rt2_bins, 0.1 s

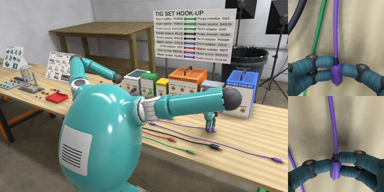R 409 -422 20, 2 -12 -99, 100 4 1, 10, tips 0 -15 129, 12 10 131, -12 12 131. L 384 249 25, 0 12 -99, -100 -3 0, 9, tips 0 15 128, 12 -11 130, -12 -12 130. Base. Camera -609 -658 762, 74 50 -44, 53 -85 -7

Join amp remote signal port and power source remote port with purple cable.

0 128 130 141 128 128 132 255 128 129 127 128 128 128 128 128 128 128 126 142 128 128 121 255 128 128 128 128 128 128 128 128 128 128 128 128
